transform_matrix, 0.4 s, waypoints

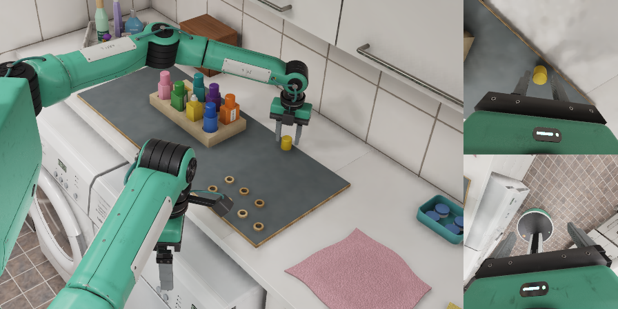R 471 -172 305, 0 0 -100, 0 -100 0, 110. L 729 520 48, -1 0 -100, 97 -25 -1, 44. Base. Camera 572 -866 1101, 0 78 -63, 100 3 3
right matrix: 1.000 -0.001 -0.002 0.471 -0.001 -1.000 -0.001 -0.172 -0.002 0.001 -1.000 0.305; gripper: 0.110
left matrix: 0.252 0.968 -0.007 0.729 0.968 -0.252 -0.001 0.520 -0.002 -0.006 -1.000 0.048; gripper: 0.044
base: 0.000 0.000 0.000

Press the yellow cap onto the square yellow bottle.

right matrix: 1.000 -0.001 -0.003 0.471 -0.001 -1.000 -0.002 -0.172 -0.003 0.002 -1.000 0.305
left matrix: 0.252 0.968 -0.004 0.729 0.968 -0.252 0.000 0.520 -0.001 -0.004 -1.000 0.037
